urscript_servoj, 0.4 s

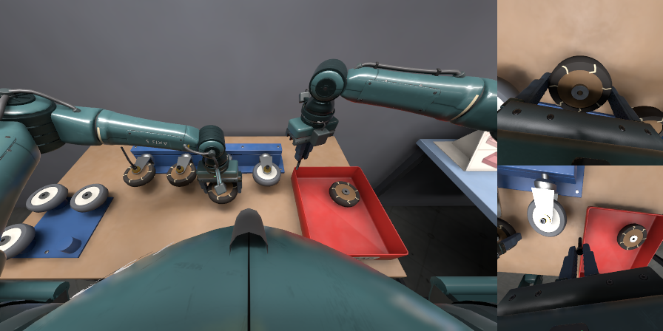R joints 94 41 -93 107 92 -89 -134, 438 -153 201, 0 0 -100, 33 -94 0, 12. L joints 89 29 -110 108 -98 70 81, 399 86 80, 1 -1 -100, -1 100 -1, 99. Torso joints 446. Base. Head 0 50. Camera 106 0 549, 64 0 -77, 0 -100 0
servoj([1.6357, 0.7181, -1.6236, 1.8650, 1.6144, -1.5480, -2.3355]) # right
rq_move(227) # right
servoj([1.5515, 0.5042, -1.9180, 1.8799, -1.7077, 1.2290, 1.4116]) # left
rq_move(25) # left
set_torso([0.446])
set_base([0.000, 0.000, 0.0000])
set_head([0.0010, 0.8713])

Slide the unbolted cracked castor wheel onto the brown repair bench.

servoj([1.6405, 0.7180, -1.6208, 1.8651, 1.6190, -1.5528, -2.3353]) # right
rq_move(255) # right
servoj([1.4903, 0.3395, -1.9618, 1.9774, -1.8231, 1.2166, 1.7067]) # left
rq_move(56) # left
set_torso([0.443])
set_head([0.0032, 0.8708])
